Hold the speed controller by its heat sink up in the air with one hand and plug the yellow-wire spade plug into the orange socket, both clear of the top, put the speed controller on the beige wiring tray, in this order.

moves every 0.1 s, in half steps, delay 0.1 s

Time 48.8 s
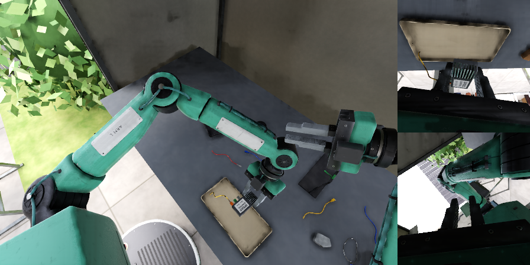C558 R545585302417534544513589456020e560614204 L538667281466587465559491420039e474595338

L516570460514494515500
L515570458507496509500
L513562458
L512552466e526536467
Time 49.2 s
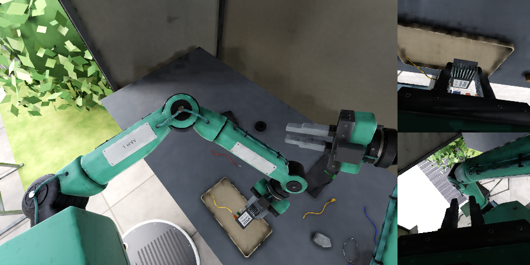C558 R545585302417534544513589456020e560614204 L542681273460586469561501421039e484605329

Re500492498 L509540473
L504522483
hold
hold
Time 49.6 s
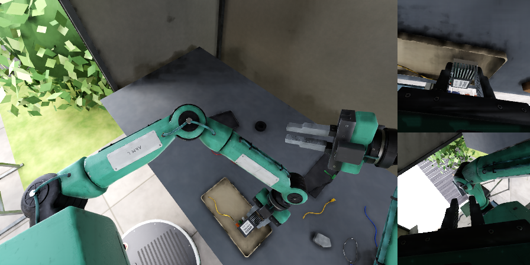C558 R545585302417534544513589456020e560613203 L544687269460586469561500421039e487608325

hold
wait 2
R494498501
L496498502
hold
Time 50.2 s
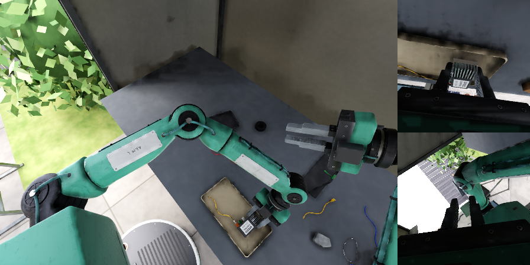C558 R545585302417534544513589456020e560613203 L544687269460586469561500421039e486608326

hold
hold
hold
L498502500
L498506500
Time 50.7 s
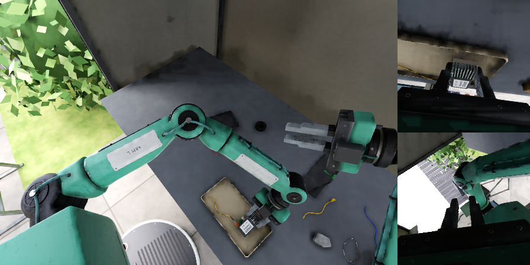C558 R545585302417534544513589456020e560613203 L544687269460586469561500421039e486608326

L498510500
L496510500
R496498500 L496508500
L498508500
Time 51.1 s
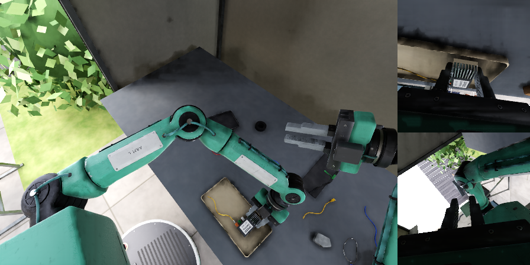C558 R545585302417534544513589456020e560613203 L544690270460586469561500421039e487609326

L498508500
L498510498
L496510498
L496508500
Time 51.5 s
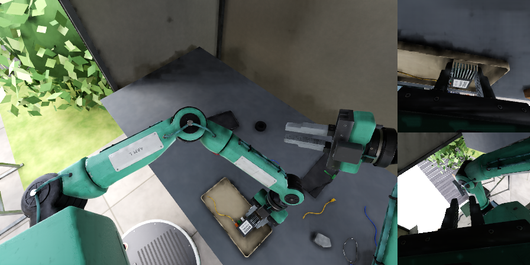C558 R545585302417534544513589456020e560613203 L544692269460586469561500421039e487611325

L498498500
hold
hold
hold
